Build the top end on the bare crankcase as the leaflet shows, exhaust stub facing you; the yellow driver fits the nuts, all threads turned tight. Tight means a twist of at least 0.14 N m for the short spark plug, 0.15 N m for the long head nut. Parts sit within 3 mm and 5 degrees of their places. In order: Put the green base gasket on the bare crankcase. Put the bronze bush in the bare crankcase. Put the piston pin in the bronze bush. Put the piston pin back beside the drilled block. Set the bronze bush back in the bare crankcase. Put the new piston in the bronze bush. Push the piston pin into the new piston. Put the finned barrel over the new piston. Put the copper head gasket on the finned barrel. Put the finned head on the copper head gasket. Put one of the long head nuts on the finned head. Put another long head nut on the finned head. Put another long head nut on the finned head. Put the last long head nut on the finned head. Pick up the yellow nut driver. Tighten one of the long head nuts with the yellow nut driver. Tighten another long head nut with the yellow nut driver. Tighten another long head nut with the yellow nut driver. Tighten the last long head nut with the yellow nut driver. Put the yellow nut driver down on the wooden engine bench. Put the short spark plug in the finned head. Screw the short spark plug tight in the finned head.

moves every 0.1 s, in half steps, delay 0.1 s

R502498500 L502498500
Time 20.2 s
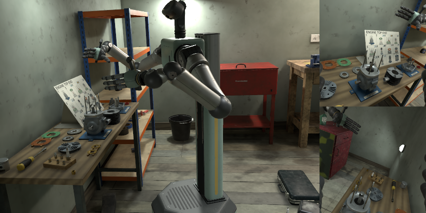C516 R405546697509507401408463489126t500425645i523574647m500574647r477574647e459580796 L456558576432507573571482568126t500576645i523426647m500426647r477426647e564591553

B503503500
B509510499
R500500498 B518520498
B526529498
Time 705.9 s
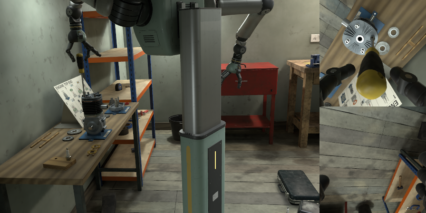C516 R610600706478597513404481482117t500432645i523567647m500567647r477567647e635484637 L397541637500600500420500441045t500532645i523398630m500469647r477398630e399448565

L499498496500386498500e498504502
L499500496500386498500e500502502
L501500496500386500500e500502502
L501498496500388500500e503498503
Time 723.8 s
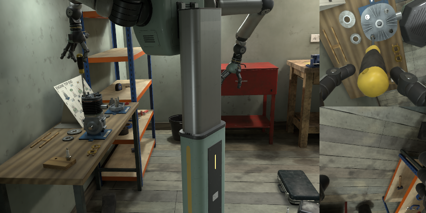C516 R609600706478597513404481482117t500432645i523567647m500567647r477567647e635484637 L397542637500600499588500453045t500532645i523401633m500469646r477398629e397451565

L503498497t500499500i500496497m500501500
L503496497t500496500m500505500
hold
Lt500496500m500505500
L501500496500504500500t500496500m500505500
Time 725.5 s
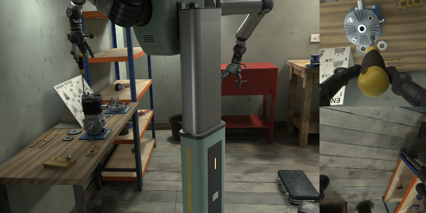C516 R610600706478597513404481482117t500432645i523567647m500567647r477567647e635484637 L397542637500600500452500412027t500524644i523410639m500479646r477409638e403442566

L500498498500604500500i500507504r500503502e500502502
L499498496500604502500i500507504r500501500
L499498496502604500500i500506503e498502500
L501498496502604500500i500505503r500501501
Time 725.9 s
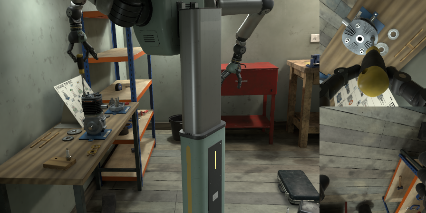C516 R609600706478597513404481482117t500432645i523567647m500567647r477567647e635484637 L397542637500600500404500472027t500524644i523418643m500479646r477413641e403442566

L501498496500604500500r500505502e500504502
L501498496500606500500
L501498496500606500500r500499499e498504502
L501498496500606502500
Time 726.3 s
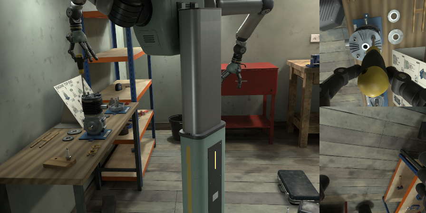C516 R609600706478597513404481482117t500432645i523567647m500567647r477567647e635484637 L397542637501600500413501549027t500524644i523422645m500479646r477419645e403442566

L499498496500604500500e500502502
L501498496500606500500
L501498496502606500500e498504502
L501498496502604500500
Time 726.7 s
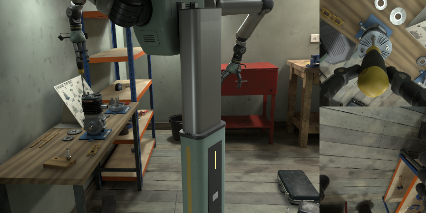C516 R609600706478597513404481482117t500432645i523567647m500567647r477567647e635484637 L397542637500600500474500596027t500524644i523422645m500479646r477416643e403441566

L499498496500604500500e500502502
L501498496500606502500e501502504
L500498498500606500500e499504504
L501498496500604500500
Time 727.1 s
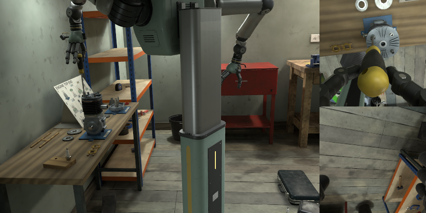C516 R609600706478597513404481482117t500432645i523567647m500567647r477567647e635484637 L397542637500600500550500586027t500524644i523422645m500479646r477416643e403442566

L501498496500604500500e500502502
L501498496502604500500
L499498496502602500500
L499498496500604502500
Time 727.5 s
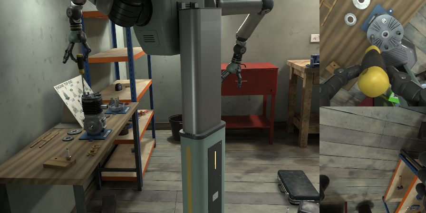C516 R609600706478597513404481482117t500432645i523567647m500567647r477567647e635484637 L397542637501600500597499526027t500524644i523422645m500479646r477416643e404440566

L500498498500598502500
L502498498500562500500
L501498496500522500500
Lt500483494m500528488
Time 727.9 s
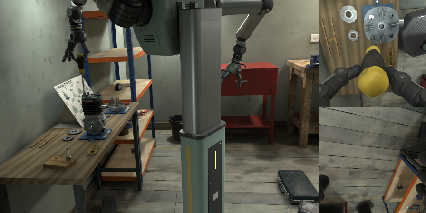C516 R610600706478597513404480482117t500432645i523567647m500567647r477567647e635484637 L397542637500600500595500470027t500524644i523422645m500479646r477416643e406437567

Lt500489496i500501500m500519493
Lt500494498m500511496r500497498
Lt500498499i500499500m500504499r500499499
Lt500499500i500499500m500500501r500499500
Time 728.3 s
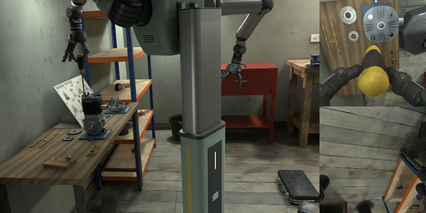C516 R609600706478597513404481482117t500432645i523567647m500567647r477567647e635484637 L397542637500600500595500470029t500525644i523423645m500478646r477417644e406437567

L500498498502498500500t500499500m500499500
Lt500501500
L501500496500496500500m500500499
L501500496500490500500t500503500i500496498m500497500r500496498
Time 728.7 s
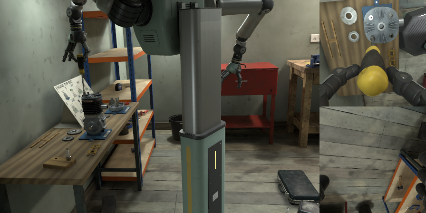C516 R609600706478597513404481482117t500432645i523567647m500567647r477567647e635484637 L397542637500600500596500471032t500526645i523422645m500476647r477416643e406437567

L501500496500478498500t500507500i500489494m500493500r500492495
L501498496500466498500t500507500i500483490m500493500r500488492
L499498496500446500500t500504500i500484489r500492494
L499500496500424500500i500487491m500498500
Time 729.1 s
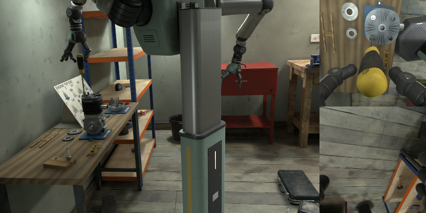C516 R609600706478597513404481482117t500432645i523567647m500567647r477567647e635484637 L397542637500600500600500498044t500532645i523406636m500470647r477407637e405439566

L501500496500406500500i500493494r500496497
L501498496500392500500i500493494
L501498496500386498500i500496496
L499500496500386498500i500496496r500496496e486520497
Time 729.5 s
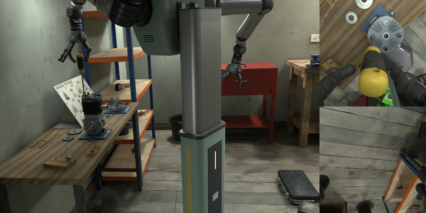C516 R609600706478597513404481482117t500432645i523567647m500567647r477567647e635484637 L397542637500600500573500569045t500532645i523400632m500469647r477404635e401445565

L499500496500386500500i500496496r500496496
L501498496500386500500i500498498
L501498496500386498500r500494494
L501498496500386498500e500504502
